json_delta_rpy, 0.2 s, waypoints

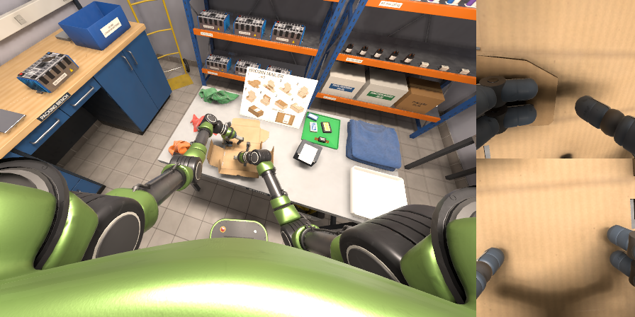R 518 -17 21, 38 -5 -92, -5 -100 3, 90, tips 0 -54 145, 12 52 147, -12 55 145. L 622 58 15, -1 -31 -95, -5 -95 31, 29, tips 0 24 129, 12 -22 130, -12 -22 131. Base. Camera 92 4 872, 45 3 -89, 6 -100 0

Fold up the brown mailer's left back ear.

{"right": {"position": {"x": -2.4, "y": -2.2, "z": -12.9}, "rotation": {"roll": -0.5, "pitch": 0.6, "yaw": 0.3}, "grip": 0.70, "thumb": {"thumb_x": 0.0, "thumb_y": 0.9, "thumb_z": 0.6}, "index": {"index_x": 0.0, "index_y": -0.2, "index_z": -0.1}, "middle": {"middle_x": 0.0, "middle_y": -2.6, "middle_z": 1.4}}, "left": {"position": {"x": 2.0, "y": 16.9, "z": 30.2}, "rotation": {"roll": -1.5, "pitch": 0.0, "yaw": 0.0}, "grip": 0.24, "thumb": {"thumb_x": 0.0, "thumb_y": 0.2, "thumb_z": 0.1}, "index": {"index_x": 0.0, "index_y": -0.5, "index_z": 0.7}, "middle": {"middle_x": 0.0, "middle_y": -3.6, "middle_z": 0.7}}, "base": {"forward": -0.1, "left": 0.0, "turn_left": 0.0}}
